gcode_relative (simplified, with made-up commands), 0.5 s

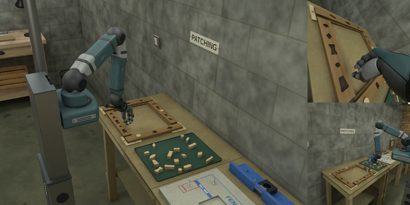R 401 192 68, 2 -5 -100, 85 52 0, 9, tips 15 34 124, 21 60 125, 4 57 126. Base. Camera -255 -1377 1073, 42 78 -46, 88 -47 0

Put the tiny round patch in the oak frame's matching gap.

G91 G1 X-26.6 Y34.5 Z-10.8 A-0.5 B-0.1 C6.8 S0.0
